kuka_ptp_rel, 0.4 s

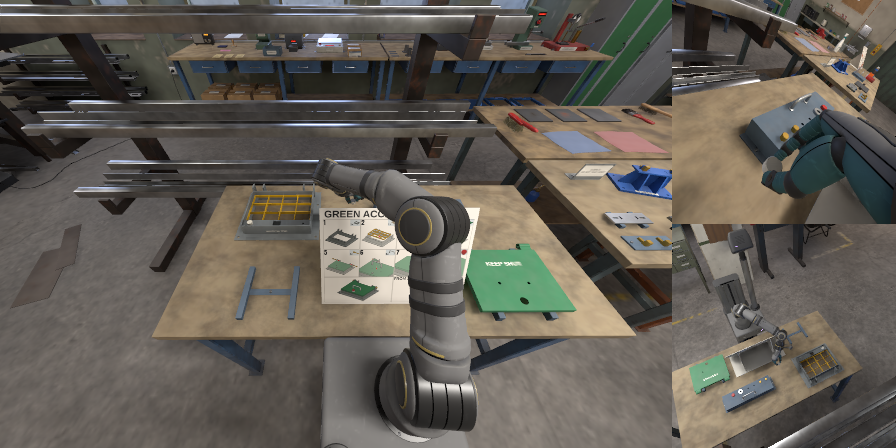R joints 4 40 39 80 112 -75 -51, 587 97 153, 25 6 -97, 31 -95 2, 8, tips 13 24 105, 13 52 106, 6 37 54. Torso joints 588. Base. Head 0 49. Camera 18 159 678, 66 0 -75, 0 -100 0

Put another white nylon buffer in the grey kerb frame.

PTP_REL {A1 -11.03, A2 6.38, A3 0.87, A4 -7.59, A5 -2.59, A6 -3.41, A7 0.65}
GRIP(0.0)
SET_thumb({thumb_x 0.2, thumb_y 1.0, thumb_z -0.7})
